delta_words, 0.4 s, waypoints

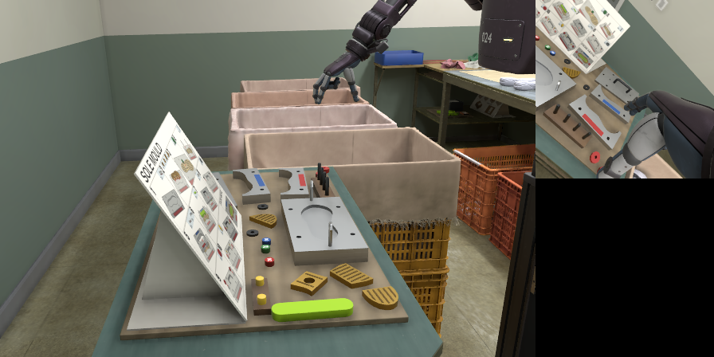R 172 239 1259, 0 100 0, -99 0 -13, 81, tips 13 -11 103, 20 89 104, 5 90 105, -8 33 60, -18 32 53. Base. Camera 483, -1 34 94, 100 2 0

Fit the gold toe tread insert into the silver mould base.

R left 14 down 11 near 12 ccw 3 close 19t500512501i500485501m500487500r500501496l500501497
